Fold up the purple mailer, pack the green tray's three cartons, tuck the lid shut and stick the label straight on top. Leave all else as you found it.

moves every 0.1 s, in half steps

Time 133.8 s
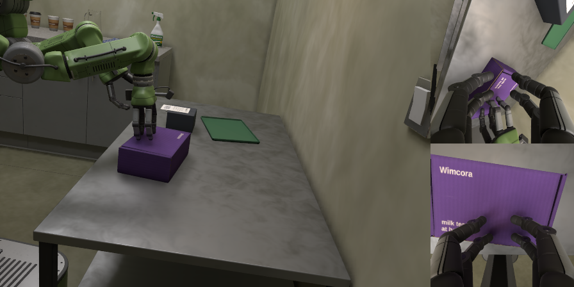C520 R463605528513599500499500400038t518467647i518521647m482522647r482476647e385558500 L444592566565576495570443542030t518523646i518477647m482477646r482523647e336568591

R498514498t500512500i500496500m500495500r500506500 L497512496529532465500
R498508498t500513500m500497500r500504500 L495514495529532465500
R498498498t500503499i500494499m500493499r500507498 L495514493529532463500
R498482498t500505498i500489497m500488497r500512497 L497514496529532463500
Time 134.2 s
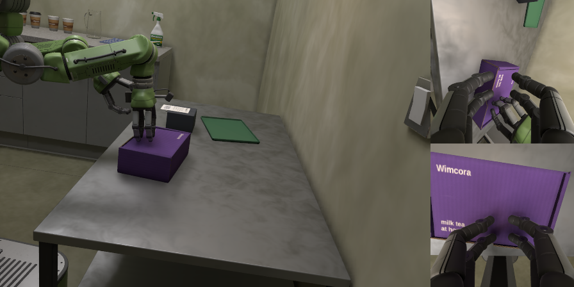C520 R463606528513599499499500400022t518479647i518517646m482517646r482483646e384559500 L444595565580559492560421512030t518523646i518477647m482477647r482523647e324567598

R505464495498498498500t500507497i500486495m500486495r500515495 L499512496526530467500
R524458483500486496500 L498508498519522474500
R540462469500474496500t500499501i500508502m500508502r500492502 L496504498512514483500
R549464462500470496500t500497502
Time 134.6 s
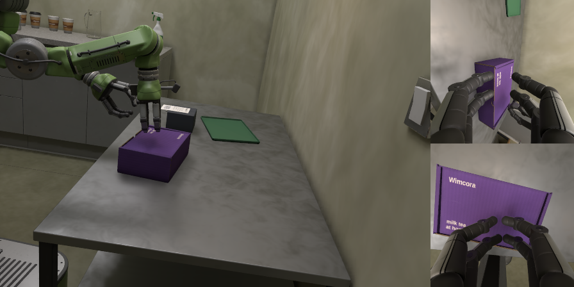C520 R469598524516599501511499401011t518483645i518510644m482511644r482489644e388555499 L444596564587547487547412494030t518523646i518477647m482477647r482523647e317565599

R549464462501470494500i500511504r500490503 L498500498502502498500
R549464464501468494500 Le498516498
R544466467501470494500 Le498516498
R533474474500478496500
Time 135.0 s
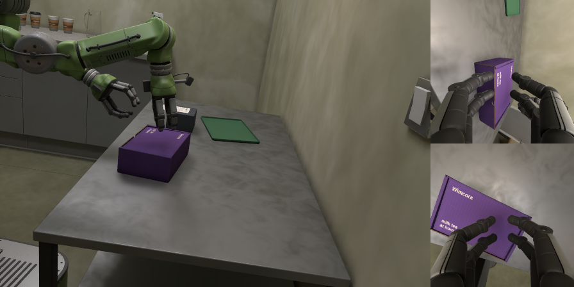C520 R479591516518598505532499405020t518481646i518518647m482518646r482482646e395550497 L444596564587547487547412493030t518523646i518477647m482477647r482523647e317566599

R520484482500486496500
R509492493
hold
hold
hold
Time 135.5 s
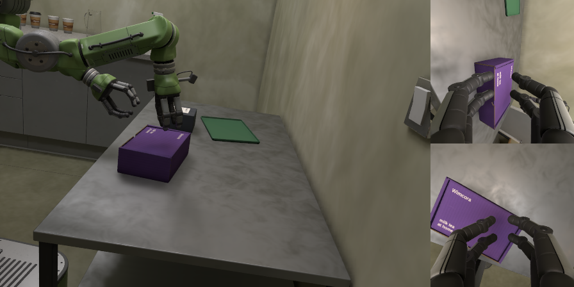C520 R481590515519598506536499407020t518481646i518518647m482518646r482482646e397548496 L444596564587547487547412493030t518523646i518477647m482477647r482523647e317567599

R498498498
hold
L500498498
hold
hold
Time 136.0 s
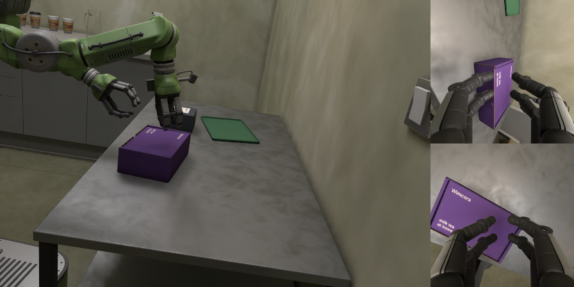C520 R482590515519598506536499407020t518481646i518518647m482518646r482482646e397548496 L444596564587547487547412493030t518523646i518477647m482477647r482523647e317567599

hold
B500504501
B500512503
B499524505
B499535507
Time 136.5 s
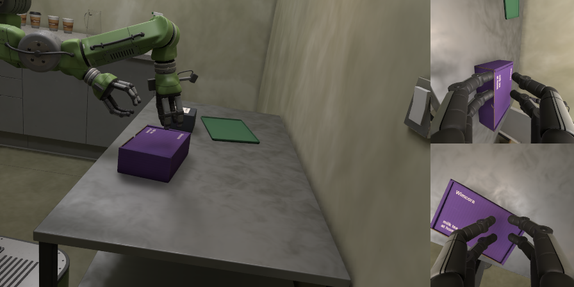C520 R482590519519598507537500407020t518481646i518518647m482518646r482482646e397548501 L444596568587547488547412493030t518523646i518477647m482477647r482523647e317567604

B499545510
B499552512
B498557513
B498559513
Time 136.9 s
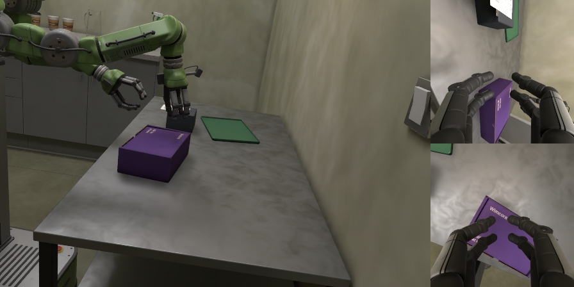C520 R485590547519598507540499408020t518481646i518518647m482518646r482482646e401548524 L446596594588547491547412495030t518523646i518477647m482477647r482523647e317567624

B498559513
R496498498 B499557512
B499552511
B499545510
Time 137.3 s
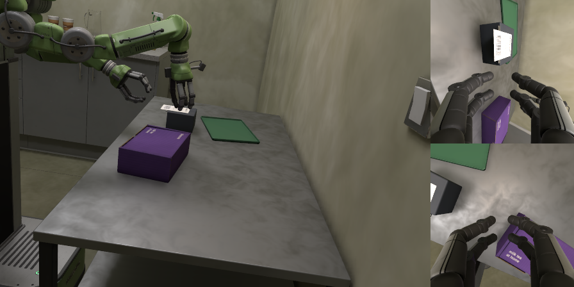C520 R487589576519598508543499410020t518481646i518518647m482518646r482482646e404548550 L446596622588547493547412497030t518523646i518477647m482477647r482523647e317567647

B499536508
B499525506
B500513503
hold
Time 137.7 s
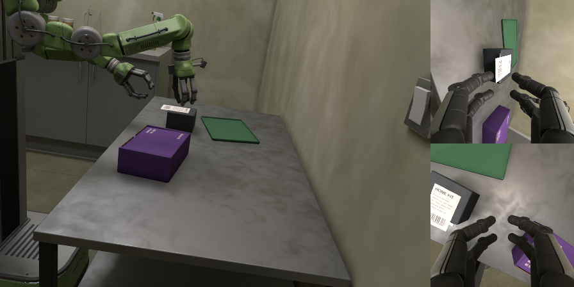C520 R487590591519598508545499411020t518481646i518518647m482518646r482482646e404548563 L446596636588547495547412498030t518523646i518477647m482477647r482523647e316567659

hold
hold
hold
hold
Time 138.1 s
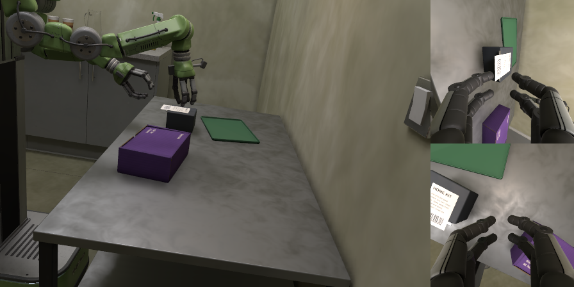C520 R487590589518598508545499411020t518481646i518518647m482518646r482482646e405548562 L446596634588547495547412497030t518523646i518477647m482477647r482523647e316567658

hold
hold
hold
L499498496
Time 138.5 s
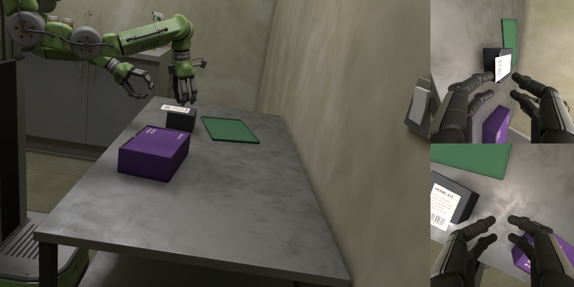C520 R487590590519598508545499411020t518481646i518518647m482518646r482482646e405548563 L446596635588547495547412498030t518523646i518477647m482477647r482523647e316567658

hold
L500500500
L506512499
L516526498
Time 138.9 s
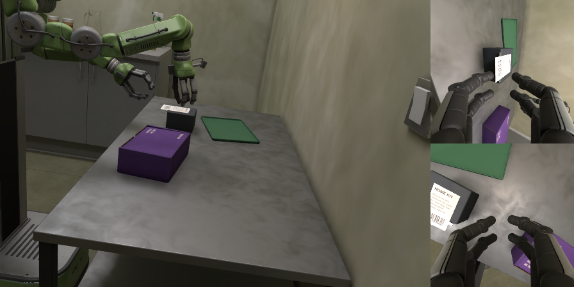C520 R487590590519598508545499411020t518481646i518518647m482518646r482482646e405548563 L446597635588547495547412498030t518523646i518477647m482477647r482523647e317567658

L525538497
L533544496
L539544495
L545538496
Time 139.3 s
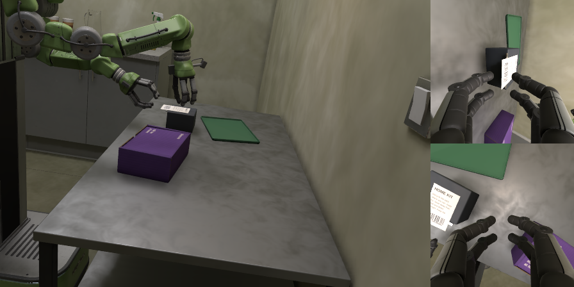C520 R487590590519598508545499411020t518481646i518518647m482518646r482482646e405548563 L453606634588547495547412497030t518523646i518477647m482477647r482523647e323572655

L551526496
L553516496
L535506496
hold
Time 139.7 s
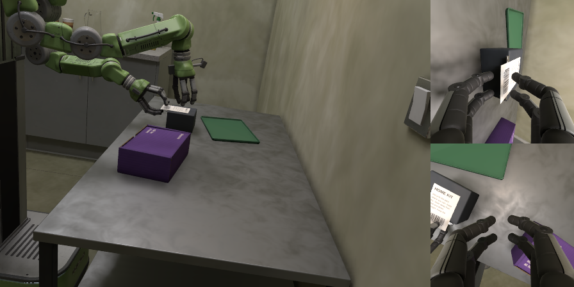C520 R488590590519598508545499411020t518481646i518518647m482518646r482482646e405548563 L464610634588547495547412498030t518523646i518477647m482477647r482523647e333577652

hold
hold
hold
Lt500498501i500504500m500503500r500496500
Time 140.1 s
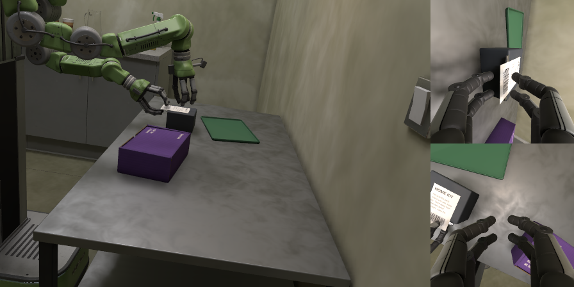C520 R487589590519598508545499411020t518481646i518518647m482518646r482482646e405548563 L463610634588547495547412497030t518523646i518477647m482477647r482523647e333577652

Lt500496501i500506500m500506500r500494500
Lt500495501i500506500
Lt500494500i500506500m500506500r500494500
Lt500493500i500506500m500506500r500494500
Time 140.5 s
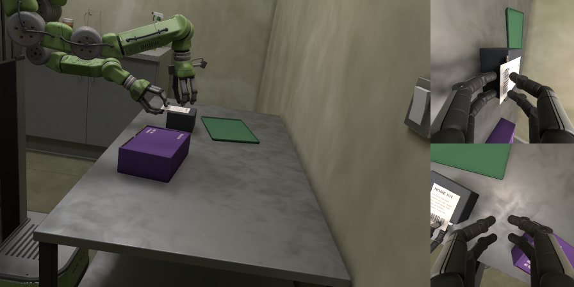C520 R487590590519598508545499411020t518481646i518518647m482518646r482482646e405548563 L464610634588547495547412497019t518518647i518483647m482483647r482517647e333577652

Lt500493500i500506500m500506500r500494500
Lt500494500i500506500m500506500r500494500
Lt500494499i500506499m500506499r500494499
Lt500493499i500506499m500506499r500494499
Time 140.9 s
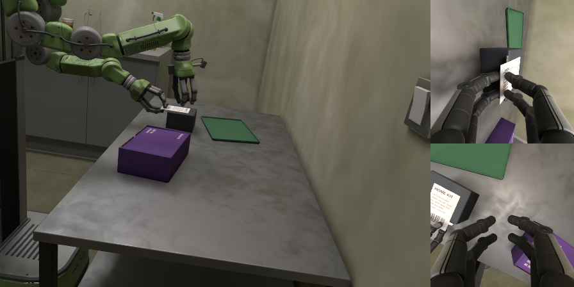C520 R487590590519598508545499411020t518481646i518518647m482518646r482482646e405548563 L463610634588547495547412497004t518510647i518490647m482490647r482510647e333577652

Li500506500m500506500r500494500
Lt500500499r500499500
Lt500494497i500508496m500508496r500491496
Lt500487493i500517490m500516490r500482490
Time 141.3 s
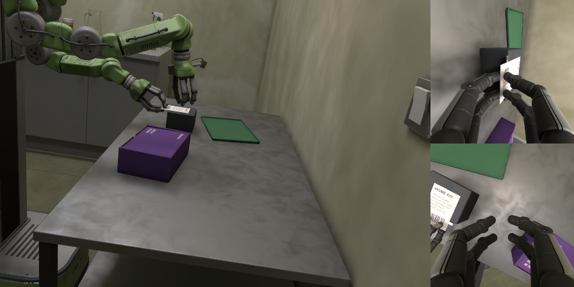C520 R487590590519598508545499411020t518481646i518518647m482518646r482482646e405548563 L463610634588547495547412497000t518509647i518493647m482493647r482509647e333577652

Lt500482491i500523485m500522486r500474485
Li500521487r500476486
L494496501m500520489
L492488501t500485492r500477487
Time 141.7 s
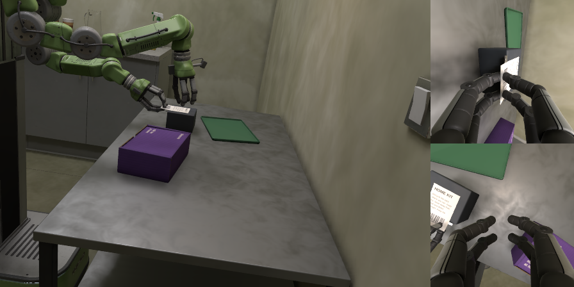C520 R487590590519598508545499411020t518481646i518518647m482518646r482482646e405548563 L464609634588546495546411497000t518506646i518495646m482495645r482507646e333577652

L490478501
L486468500
L486456500
L490450501
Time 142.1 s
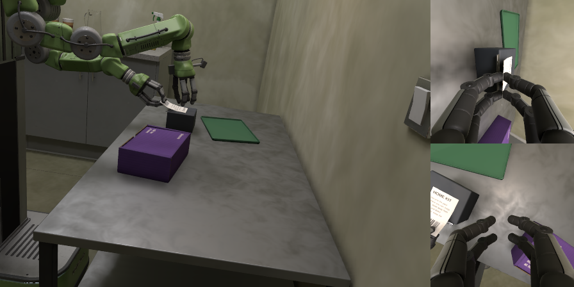C520 R487589590519598508545499411020t518481646i518518647m482518646r482482646e404548563 L462603634588547495547412497000t518506646i518496645m482495645r482506646e331575652

L490446501
L488440499
L480436500
L476436501
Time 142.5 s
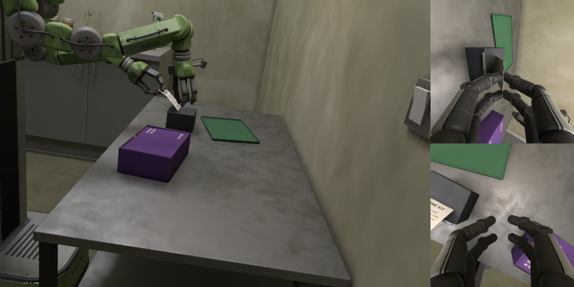C520 R488590590518598508545499411020t518481646i518518647m482518646r482482646e405548563 L459591634588547495547412497000t518506646i518496645m482495645r482506646e329573653

L482456500
hold
hold
hold
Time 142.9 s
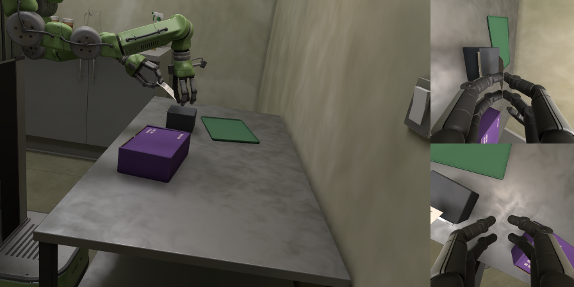C520 R487590590519598508545499411020t518481646i518518647m482518646r482482646e405548563 L457586634588547495547412497000t518506646i518496645m482495645r482506646e328572653

Li500519489
L498498500
B500497499
B499488498
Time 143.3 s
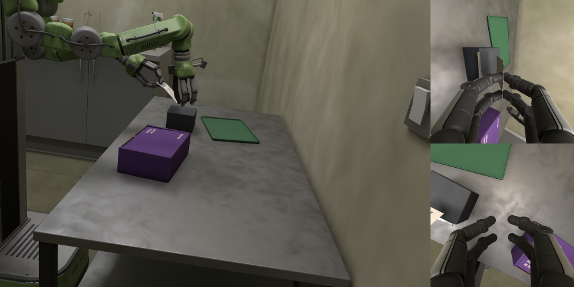C520 R487590590519598508545499411020t518481646i518518647m482518646r482482646e405548562 L457586634588547495547412498000t518506646i518496645m482495645r482506646e328572653

B498475496
B496462493
B495451490
B494443489
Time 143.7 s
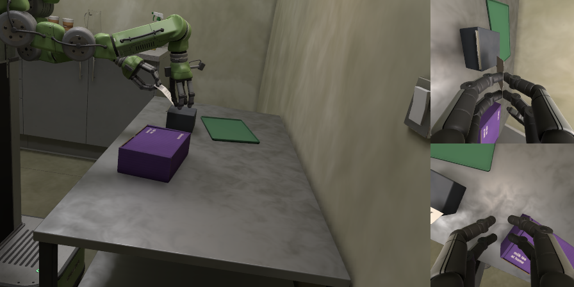C520 R485590573519598507543499410020t518481646i518518647m482518646r482482646e402548546 L456586618588547493547412497000t518506646i518496645m482495645r482506646e327572639

B494439489
B494438489
B494441489
B495447490
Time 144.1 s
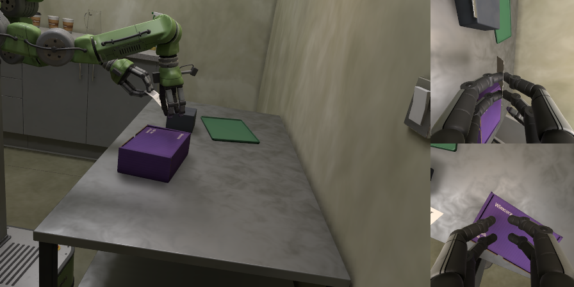C520 R480590541519598507540499408020t518481646i518518647m482518646r482482646e396548519 L452586587588547491547412495000t518506646i518496645m482495645r482506646e325572614

B496457492
B497468494
B498480496
hold
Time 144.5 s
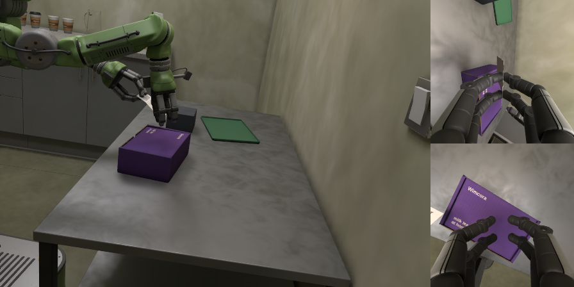C520 R477590524519598507538500408020t518481646i518518647m482518646r482482646e393548503 L450586570588547489547412494000t518506646i518496645m482495645r482506646e323572599

hold
hold
hold
hold
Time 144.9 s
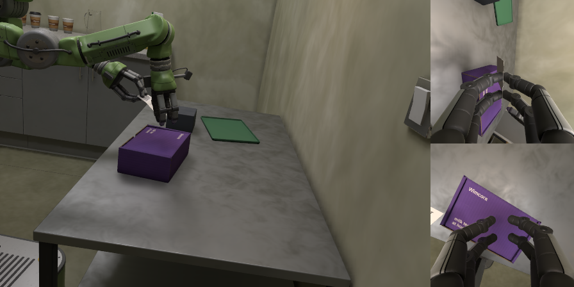C520 R477590525519598507538499408020t518481646i518518647m482518646r482482646e393548503 L450586572587547489547412494000t518506646i518496645m482495645r482506646e323572599

hold
R501498490502494498500 L515496476
R510500487502488496500 L535498458500502500500
R518502484503482494500 L554498440500504500500
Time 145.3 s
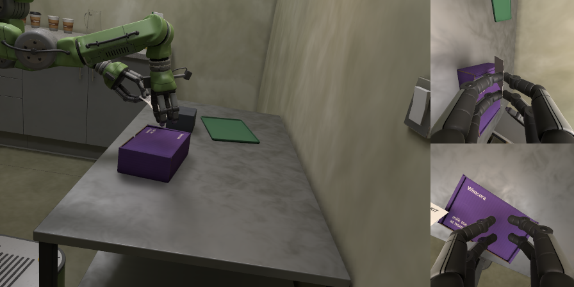C520 R478590523520598509542499409020t518481646i518518647m482518646r482482646e393548502 L454586567588547489546412494000t518506646i518496645m482495645r482506646e328574599

R521502480503478494500 L563498427500504500500
R521500478505476495500 L559496413500504500500
R517502476505476495500 L542500404500504500500
R513500479503480494500 L510506401500504500500t500484492i500518490m500518490
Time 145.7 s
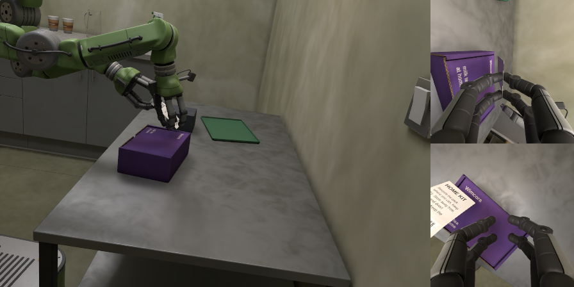C520 R483590519522597515557500418020t518481646i518518647m482518646r482482646e395548499 L466586550587547486546412492000t518506646i518496645m482495645r482506646e347578594

R509500491503486494500 L484514403
R501508522502492496500 L476536431
R498520552 L481556461500502502500
R498530568 L488554486501502510500
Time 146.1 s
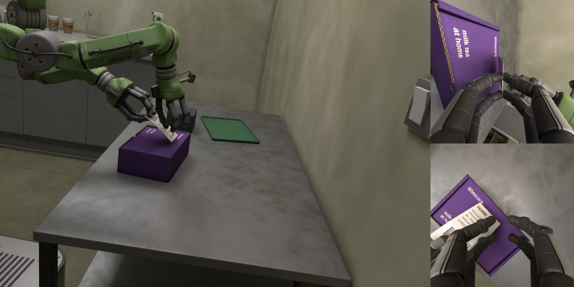C520 R484592523523596518562500422020t518481646i518518647m482518646r482482646e396549500 L463593534587547486547412492000t518506646i518495645m482495645r482506646e351579593

R500534566 L492536497502502518500t500485492i500519490r500477486
R498538546 L496520501502500518500
R497540522 L496514500502500514500
R497534508 L496508498503500508500
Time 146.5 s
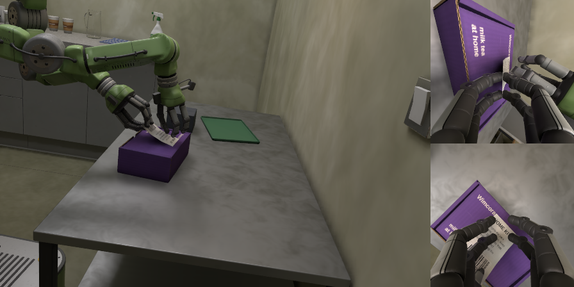C520 R485601533523596517562499422020t518481646i518518647m482518646r482482646e396551504 L462600534581557486556418490000t518506646i518495645m482495645r482506645e353579591

R498528500 L498500498501500504500
R498522498 L498498500
R498516500
R496512500
